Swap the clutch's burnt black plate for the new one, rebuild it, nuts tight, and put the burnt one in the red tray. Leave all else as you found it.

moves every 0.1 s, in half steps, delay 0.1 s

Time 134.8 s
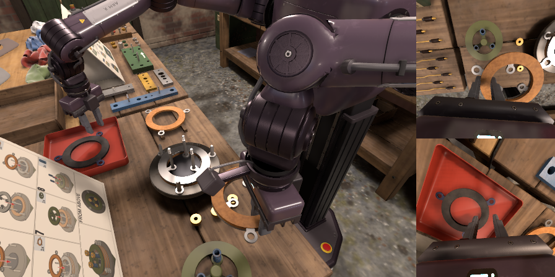C541 R409617407500600501542500591033e470531446 L518600306500600500476500597022e587516283

R559488551500456498500
R576496564500442498500
R583498569500438500500
R585496567498436500500e531478594
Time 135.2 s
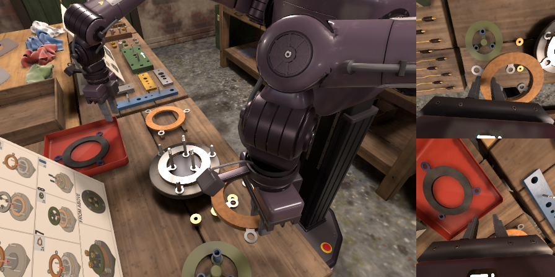C541 R425616420499600500500500600033e474525469 L518600307500600500476500597022e587516283

R587498566500434498500e538480586
R587500566500436498500
R582500563500440500500e539516582
R573500559500444500500e535532573
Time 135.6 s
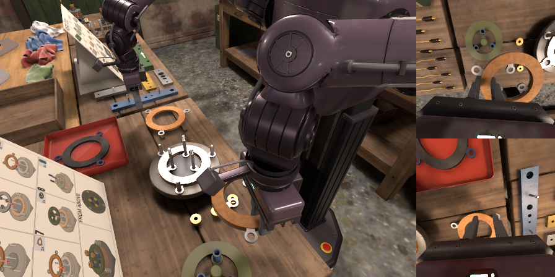C541 R444617434499600500453500588033e483524491 L518600306500600500476500597022e587516283

R554514544502458500500e524528550
R534528528502476500500e511518522
R517538513502490498500
R507538503
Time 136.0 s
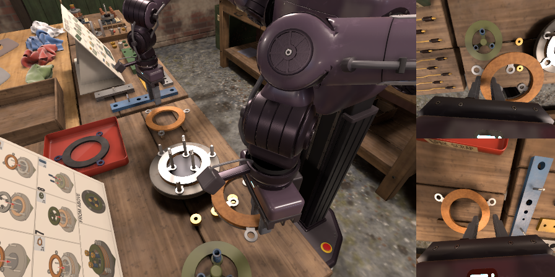C541 R450623439500600500439500579033e487529498 L518600307500600500476500597022e587516283

R502522500
hold
R502498502
hold
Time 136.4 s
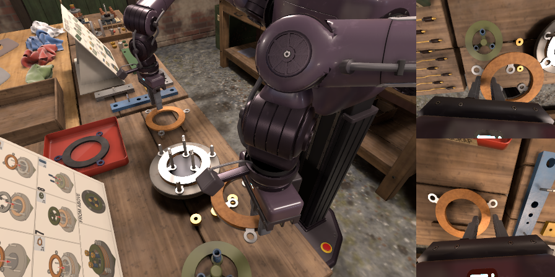C541 R450625439500600501439500579033e487530498 L518600307500600500476500597022e587516283

hold
hold
hold
R500498500
hold
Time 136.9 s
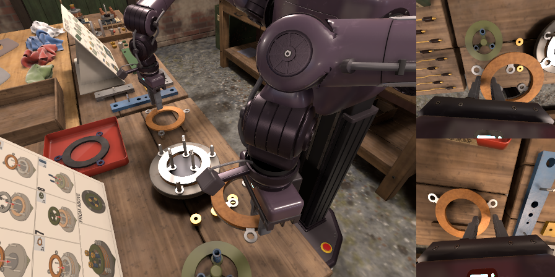C541 R450625439500600500439500579033e486530498 L518600307500600500476500597022e587516283

hold
hold
R500506500498498500500e496512499
R500512500e493518497
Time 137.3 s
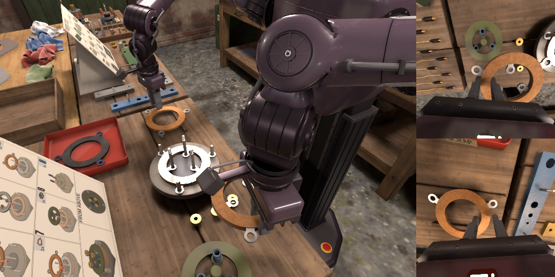C541 R449626439500600500439500579033e486531498 L518600307500600500476500597022e587516283

R500514500e493514497
R502514500e493510495
R502516502e493508493
R502514502e492508491
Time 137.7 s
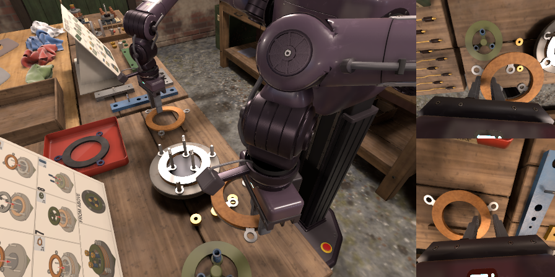C541 R449630439500600500439500579033e485534498 L518600307500600500476500597022e587516283

hold
R502500500
R502498502500500502468
hold
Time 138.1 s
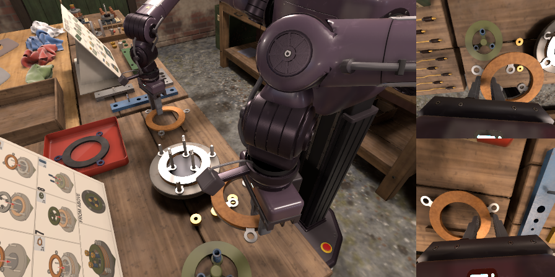C541 R449631439500600500439500579033e485535498 L518600307500600500476500597022e587516283

R502500502500500500500
hold
hold
hold
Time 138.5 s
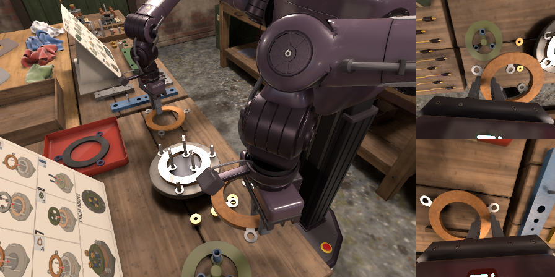C541 R449631439500600500438500579022e485535498 L518600307500600500476500597022e587516283

hold
hold
R502482502
R502466500
R504452491
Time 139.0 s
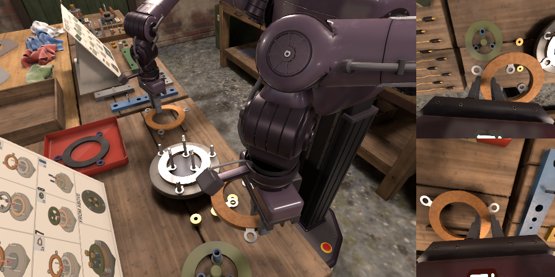C541 R449628439500600500438500579022e486534498 L517600307500600500476500597022e587516283

R511444482
R517442460
R523442442
R525438432500502498500e480458453
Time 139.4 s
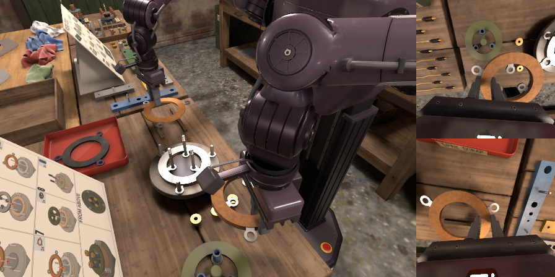C541 R453614429500600500439500579022e484529495 L518600307500600500476500597022e587516283

R526436427e483448444
R528438425e488442439
R529444423498502500500e493440434
R531462418e491450426
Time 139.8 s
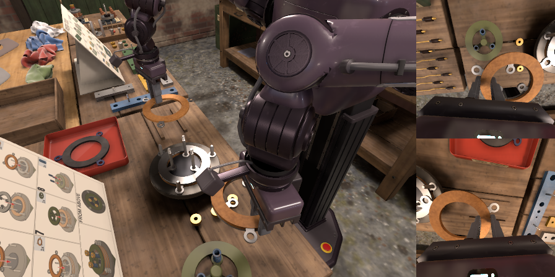C541 R458603414500600500440499580022e482516482 L518600306500600500476500597022e587516283

R531478412e486466421
R533488410e484482418
R533496410498502498500e484492418
R533498412e488496417
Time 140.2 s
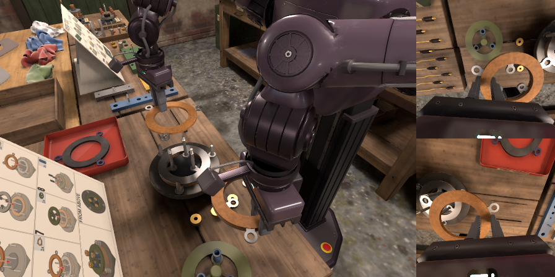C541 R465600391500600501441499581022e479511464 L518600306500600500476500597022e587516283

R530496416e492498418
R527500431e497500431
R521506451
R511522473
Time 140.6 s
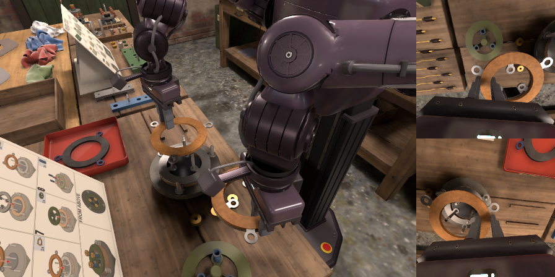C541 R470602377500600500441500581022e478510449 L518600306500600500476500597022e587516283

R504536491
R502540500
R503536504
R503524504
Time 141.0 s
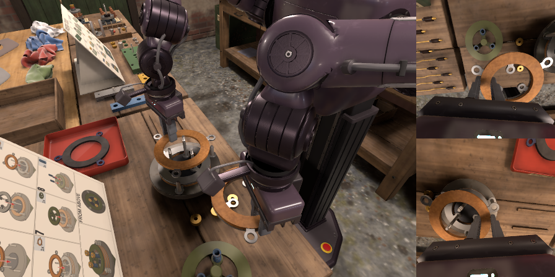C541 R471610376500600500441500581022e476515446 L518600306500600500476500597022e587516283

R503512504
R502504502
R500502502
R501500504
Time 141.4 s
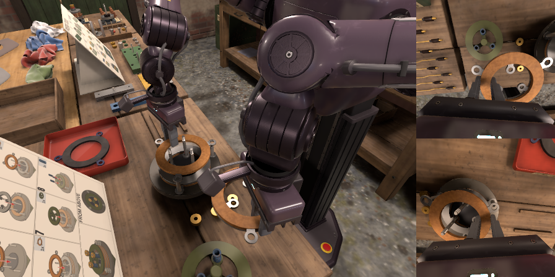C541 R470613376500600500441500581022e475516446 L518600306500600500476500597022e587516283

hold
hold
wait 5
R501504506
R501512506498502498500
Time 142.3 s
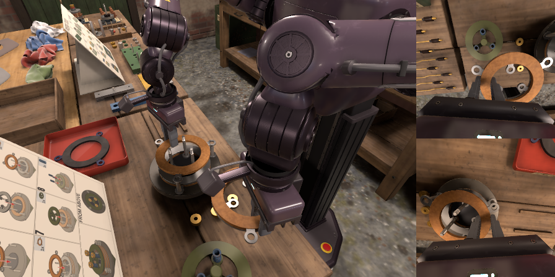C541 R470613376500600500441500581022e475517446 L518600306500600500476500597022e587516283

R501516504
R500518502
R500520502
R501520504500500500500
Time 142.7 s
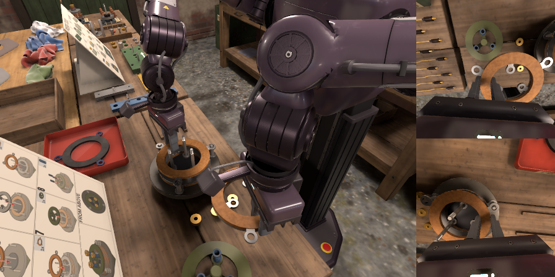C541 R470618376500600500441501581022e474519446 L518600306500600500476500597022e587516283

R501514504
R503510504
R503504504
hold
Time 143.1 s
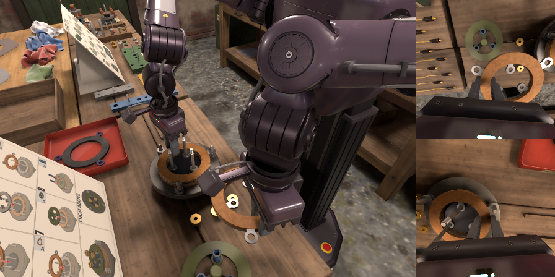C541 R470621376500600500441500581022e474521445 L518600306500600500476500597022e587516283

hold
R501500504500500500515
R501500504500500500511
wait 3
R502498502
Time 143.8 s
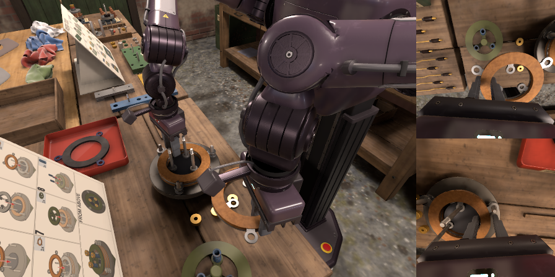C541 R470621376500600500441500581033e474521445 L518600306500600500476500597022e587516283

hold
hold
hold
R501478504
R501454504
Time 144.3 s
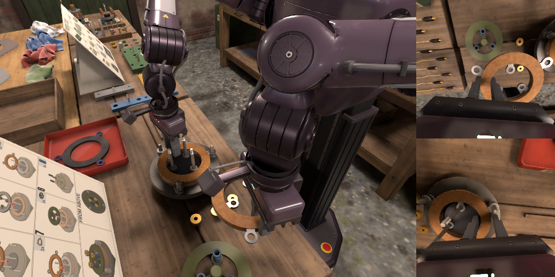C541 R470621376500600500441500581033e474520445 L518600306500600500476500597022e587516283

R501430504e516462507
R503414504
R502416508
R499434516500500500540
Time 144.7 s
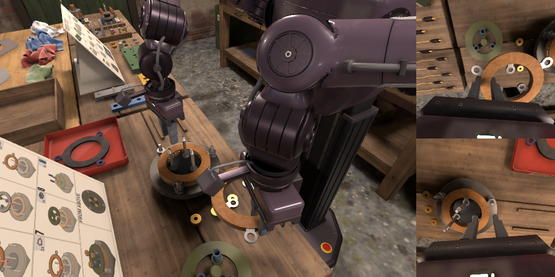C541 R470602377500600500442500581033e478511449 L518600306500600500476500597022e587516283

R494460540500500500540
R487482566500500500540 L499494506
R481492587500500500540 L494492513
R479494600500500500540e516498582 L488492521
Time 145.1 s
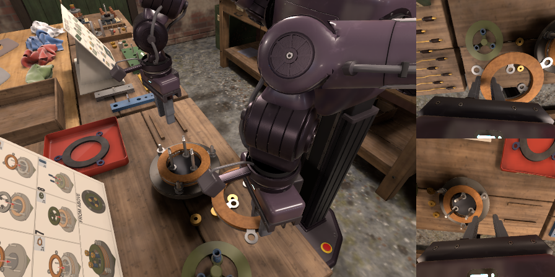C541 R468597387500600500441500581038e479510462 L517600307500600500476500597022e586515283

R480492604500500500535e531488582 L478492533
R482492604e532494579 L469492547
R480494604e528508578 L455494560
R480494604 L447494570
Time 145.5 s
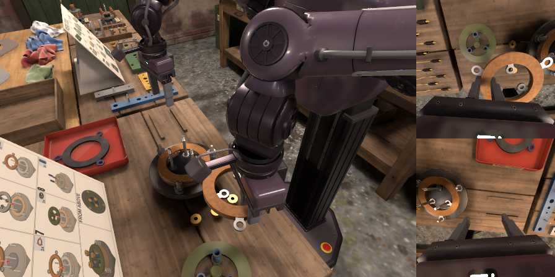C541 R463595409500600499441500581078e486510482 L511599314500600500476500597022e576512287

R479494600 L445494574
R482494593 L445494574
R490494571 L445494572
R493494546 L445494572e427492551
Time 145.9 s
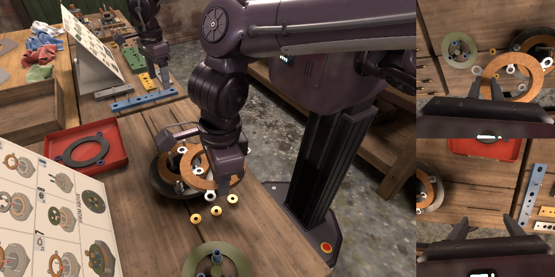C541 R458595432500600499441501581080e493517497 L497599333500600500476500597022e558510295

R496496521 L448494567e432492556
R501498506 L451496563
L460494553
L469494541
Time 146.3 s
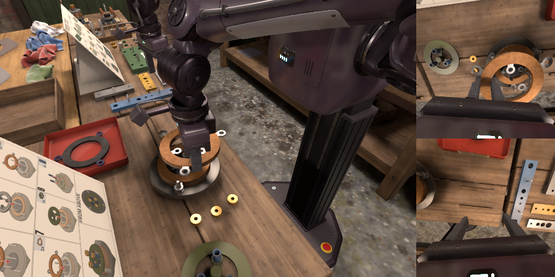C541 R457594435500600500441501581080e493518499 L485599347500600500476500597022e545508306

L483498526
L494502513
L501502504
L502502500
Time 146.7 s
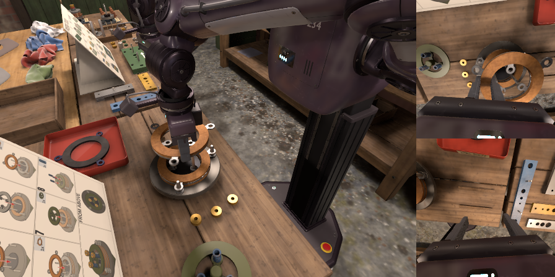C541 R458594435500600500441500581080e493517499 L482600351500600500476500597022e542509309

L504502499
L502500500
hold
L504496499
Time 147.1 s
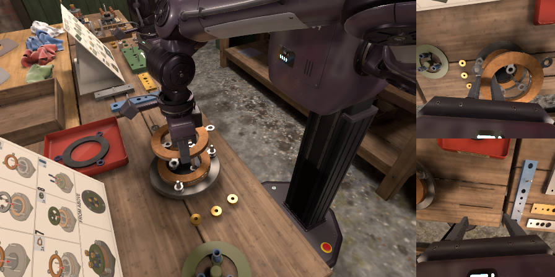C541 R458594435500600500441500581080e493517499 L482602350500600500476500597022e541510309

hold
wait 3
R504498499 L504494499
R504498497 L505494497
hold
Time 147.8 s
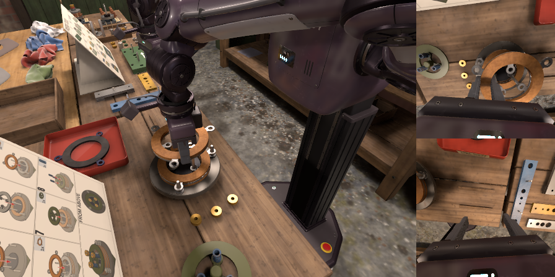C541 R458594435500600500441500581080e493517499 L482602350500600500476500597022e542510309

hold
R504498499
hold
L502498502
L502504502
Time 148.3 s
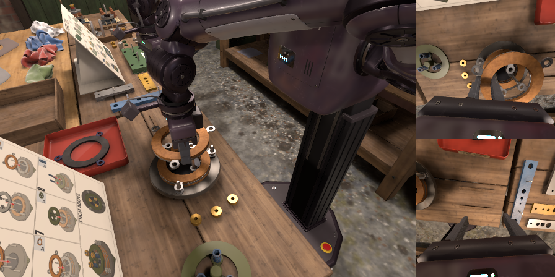C541 R458594434500600500441500581080e493517499 L482602350500600500476500597022e542510309

L502510500502502502500
L502512500
L502508502
L502500502
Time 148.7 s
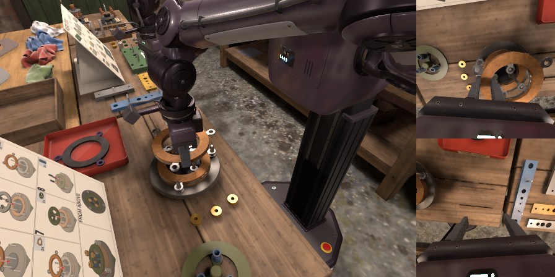C541 R458594434500600500441500581080e493517499 L482605350500600500477500597022e541512309

hold
hold
L504508499
L504524499
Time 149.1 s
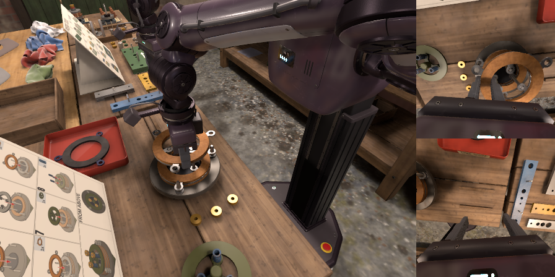C541 R458594434500600500441500581080e493517499 L482608350500600500477500597022e540512308

L502532500
L502532502
L502526502
L504518501
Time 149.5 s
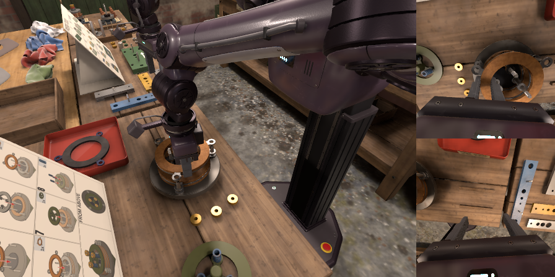C541 R458594434500600500441500581080e493517499 L482615350500600500477500597022e538517308

L504514499
L504514499
L502510500
L502506502
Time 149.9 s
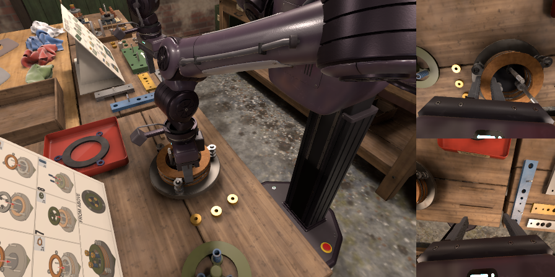C541 R458594434500600500441500581080e493517499 L482619350500600500477500597022e537519308

L504502499
R504498499
hold
hold
L502494500502500502500
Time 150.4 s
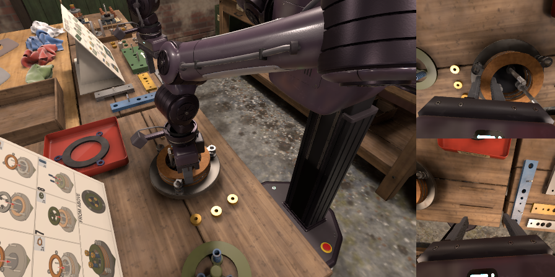C541 R458594434500600500441500581080e493517499 L482619350499600501477499597022e537519307

hold
hold
hold
L504498499500500500514
L504498499500500500510
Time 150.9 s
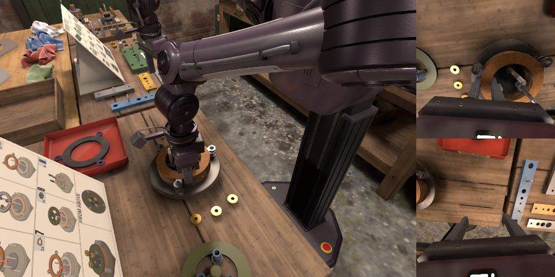C541 R458594434500600500441500581080e493517499 L482619350500600501477499597022e537519307

hold
hold
hold
L502500500
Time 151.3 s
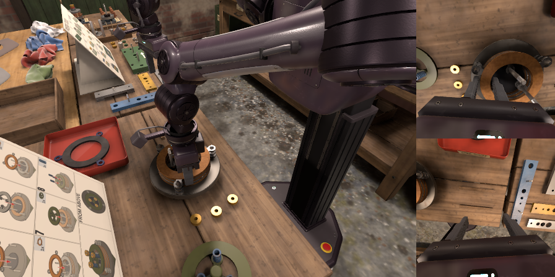C541 R458594434500600500441500581080e493517499 L482619350499600501477499597032e537519307

hold
hold
hold
L504482499498500498500
L504460499
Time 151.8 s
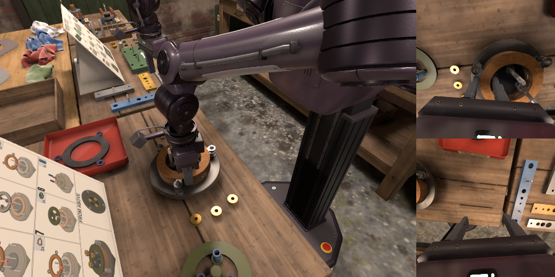C541 R458594434500600500441500581080e493517499 L482618350500600500477500597032e537519308

L502438500
L504426497
L506436491500494500500
L510454480500484500500
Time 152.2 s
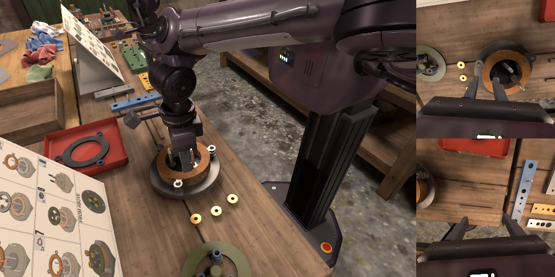C541 R458594434500600500441500581080e493517499 L483603349500600500474500596032e541512307

L516476456500470500500
L521490433500454500500e534498467
L526498415500442500500e544490467
L531500408500438500500e548496464
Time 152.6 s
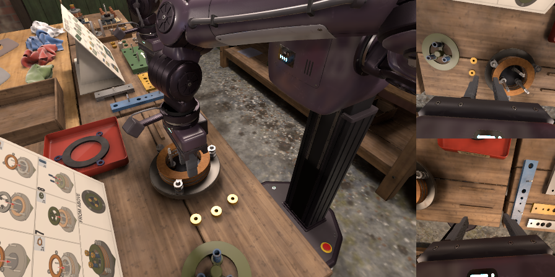C541 R458594434500600500441500581080e493517499 L486601336500600500445500583032e550510300

L530500406500436500500e547510458
L530498406500434500500e545516460
L530498406500434500500
L529500409500436500500
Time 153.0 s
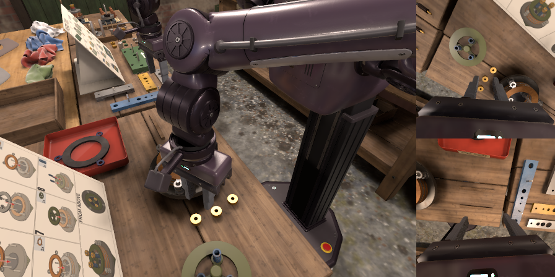C541 R458594434500600500441500581080e493517499 L493601312500600501409499540032e562513291

L526502417498444498500
L523506430498452498500
L516520456500468500500
L510542478500486500500
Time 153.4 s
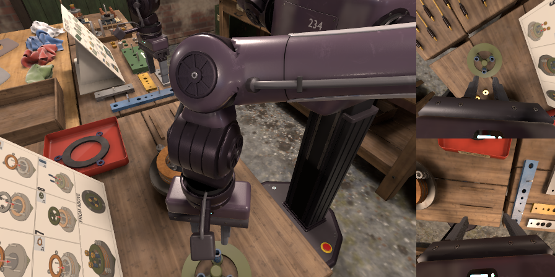C541 R458594434500600500441500581080e493517499 L498604299500600501401500510032e569518286

L505562493498494500500e487522494
L502572500e482530493
L500560502e484532493
L502540500
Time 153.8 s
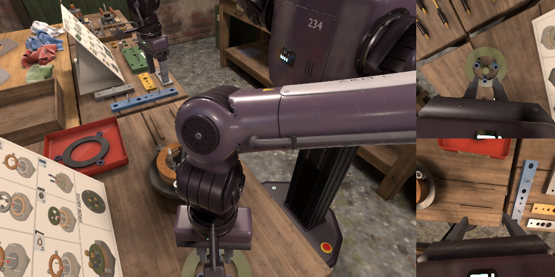C541 R458594434500600500441500581080e493517499 L498617299500600500400500509032e566524284

L502518500
hold
hold
hold
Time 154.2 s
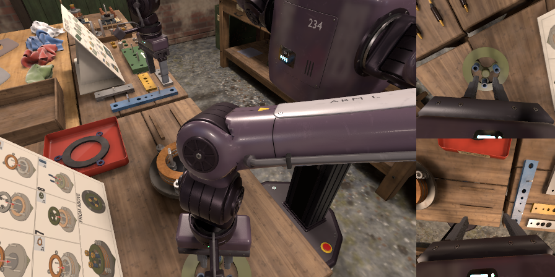C541 R458594434500600500441500581080e493517499 L498620299500600500400500509032e566525284

L502516502
L502534502
L502540502
L502536500
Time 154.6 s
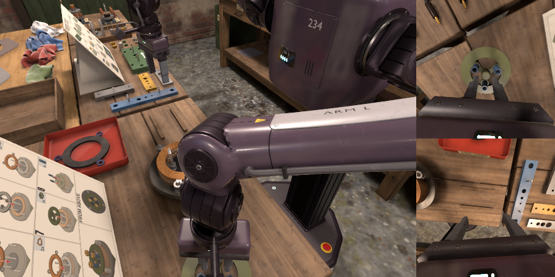C541 R458594434500600500441500581080e493517499 L498626299500600500400500509032e564528283

L502530502
L502524502
L502512502
hold
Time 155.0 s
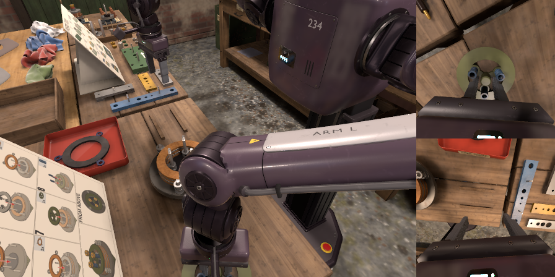C541 R458594434500600500441500581080e493517499 L498631299500600500400500509032e563530283

hold
L502498500500500500468
hold
hold
hold
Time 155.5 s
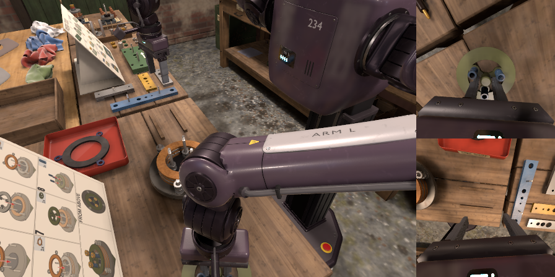C541 R458594434500600500441500581080e493517499 L498631299500600500400500509024e563530283

hold
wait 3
L502486500
L502472502
L499454506
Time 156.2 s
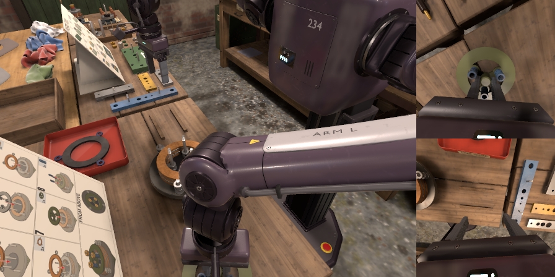C541 R458594434500600500441500581080e493517499 L498628299500600500400500509024e564530283

L499440515e500474508
L494438532e494470511
L489442547e483474516
L483440560e474474522
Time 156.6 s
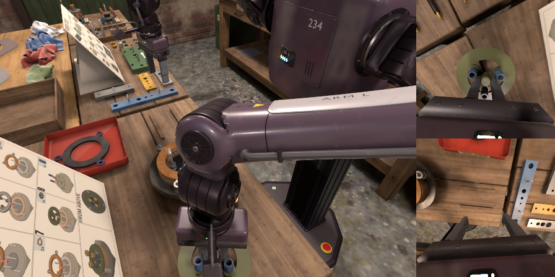C541 R458594434500600500441500581080e493517499 L496618305500600500400500509024e563524285

L483436567e471470526
L483434569e470458534
L483436571e471450540
L482440573e470456543
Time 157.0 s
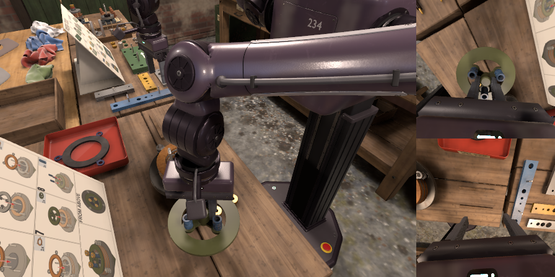C541 R458594434500600500441500581080e493517499 L492604320500600500400500509024e558515292

L481450577e467458549
L480468582e462468553
L478482586e453484550
L479490590e449494549
